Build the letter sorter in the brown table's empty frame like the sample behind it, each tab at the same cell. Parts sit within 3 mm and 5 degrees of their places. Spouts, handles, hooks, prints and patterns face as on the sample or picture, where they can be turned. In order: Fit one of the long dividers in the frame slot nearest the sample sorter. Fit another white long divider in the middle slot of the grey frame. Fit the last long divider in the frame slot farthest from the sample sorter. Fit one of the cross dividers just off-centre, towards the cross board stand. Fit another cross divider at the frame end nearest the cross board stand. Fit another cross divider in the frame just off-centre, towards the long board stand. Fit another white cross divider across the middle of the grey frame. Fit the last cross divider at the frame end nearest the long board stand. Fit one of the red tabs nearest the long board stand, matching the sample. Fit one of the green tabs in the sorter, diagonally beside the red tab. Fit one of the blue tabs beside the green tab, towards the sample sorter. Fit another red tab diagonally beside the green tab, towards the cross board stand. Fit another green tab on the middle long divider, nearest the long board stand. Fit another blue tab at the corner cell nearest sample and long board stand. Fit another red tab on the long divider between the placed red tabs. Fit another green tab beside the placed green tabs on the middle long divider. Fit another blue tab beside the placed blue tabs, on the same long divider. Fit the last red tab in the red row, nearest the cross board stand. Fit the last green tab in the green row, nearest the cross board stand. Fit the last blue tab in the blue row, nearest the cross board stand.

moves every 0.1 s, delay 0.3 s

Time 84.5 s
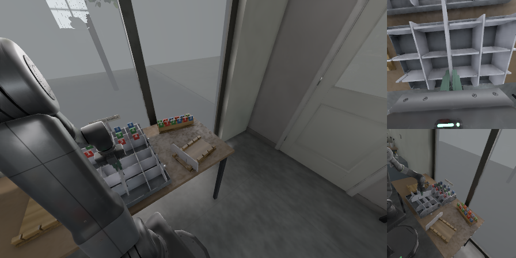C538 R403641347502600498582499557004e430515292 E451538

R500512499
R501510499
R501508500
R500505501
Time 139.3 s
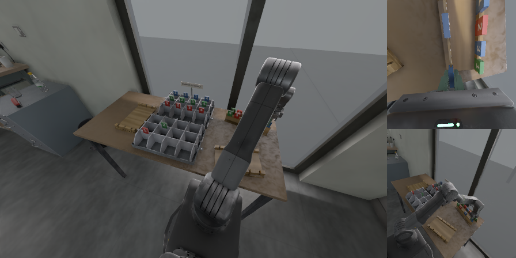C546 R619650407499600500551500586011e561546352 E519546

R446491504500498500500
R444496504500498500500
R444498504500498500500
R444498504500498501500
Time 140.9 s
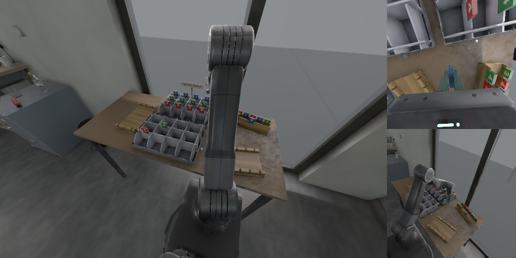C546 R534638415500600500541500591011e517524343 E519546

R445498504500498501500
R445498504500498500500
R446498503500497500500
R446498503
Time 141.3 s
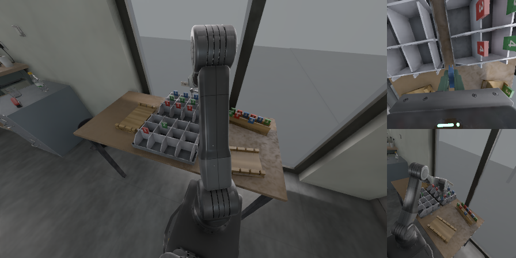C546 R510638417499600501538500592011e507524342 E519546

R445498504500498501500
R445498504500498501500
R446498503500498501500
R447499503501498501500
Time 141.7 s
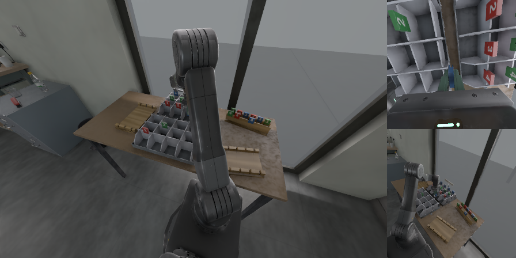C546 R486637419500600500535500594011e496526342 E519546

R453504503501498501500
R462510502500498500500
R478513501
R493512500
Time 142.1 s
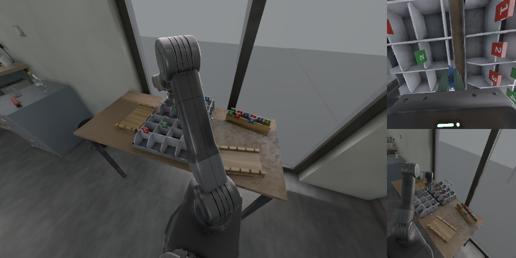C546 R462637421499600501532500595011e485530344 E519546

R501506499
hold
hold
hold
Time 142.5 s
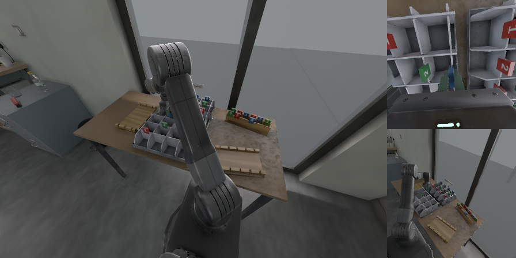C546 R454643421499600500531500595011e479534346 E519546

hold
hold
R502499498
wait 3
R502504500
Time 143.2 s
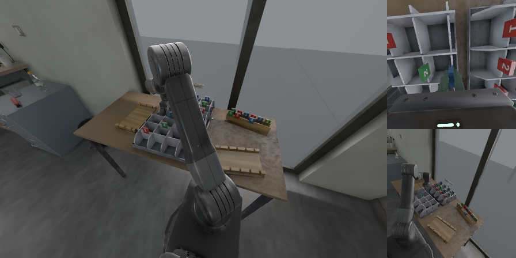C546 R454643421499600500531500595011e479534347 E519546

R503508501500500501500
R503509500
R501507499
R500508499
R500509499
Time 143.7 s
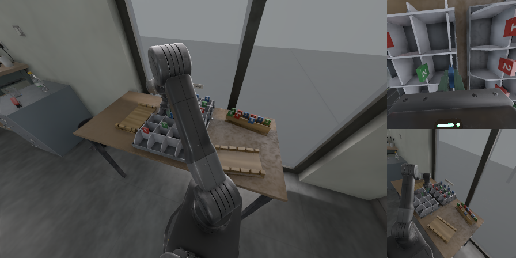C546 R455645422499600500531500595011e479535348 E519546

R501509499
R501509499
R501506499
hold
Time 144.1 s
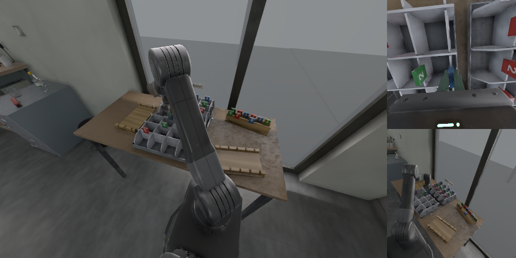C546 R455649422499600500531500595011e478536349 E519546

hold
R499502499
R498501499
R497501500
R497500500
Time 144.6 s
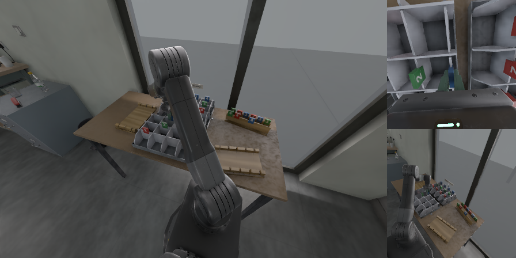C546 R455651422499600500531500595011e478537350 E519546

hold
hold
R501501499
R502502499
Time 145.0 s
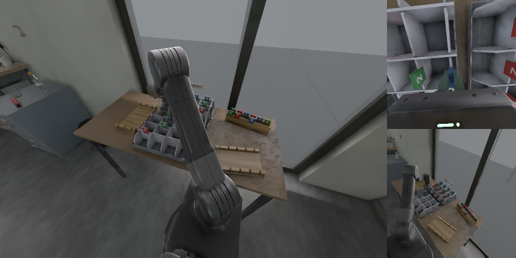C546 R454651422499600500531500595011e477538350 E519546

hold
hold
R501499499
hold
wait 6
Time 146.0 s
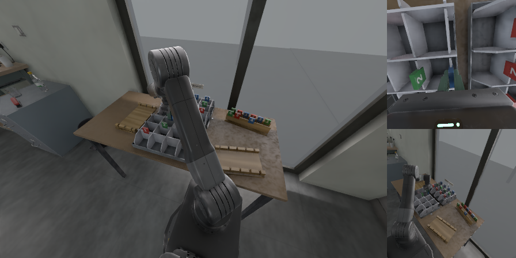C546 R455650422499600500531500595011e478537350 E519546

R500499499500500500521
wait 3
R501498499
R501493498
R501484498
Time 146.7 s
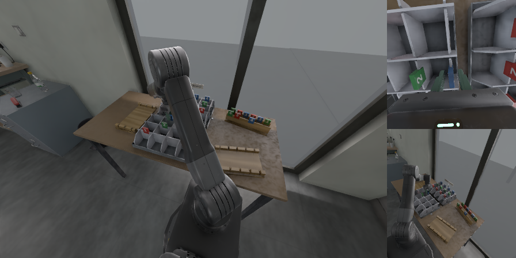C546 R454651422499600500531500595032e478538350 E519546

R501469498
R505460499
R519463500501501500500
R534474502500502500500
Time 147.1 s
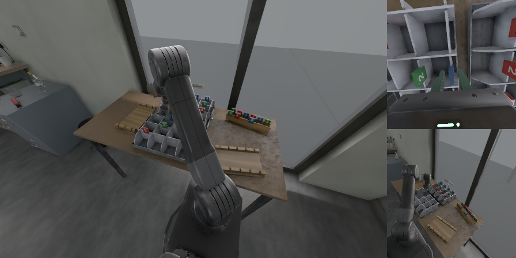C546 R455647422499600500531500595032e478536349 E519546

R546488504500503500500
R551499504500503500500
R552503504500502500500
R553503504500502499500
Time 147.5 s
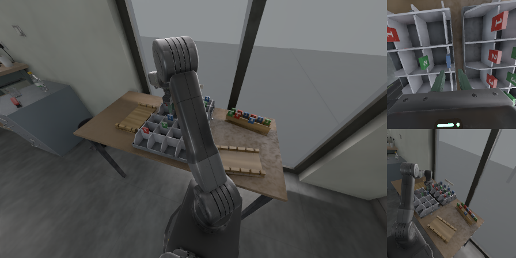C546 R462633423498600501532500595032e485530344 E519546

R553503504500503499500
R553503504500503500500
R552503504500503500500
R552503504500503499500
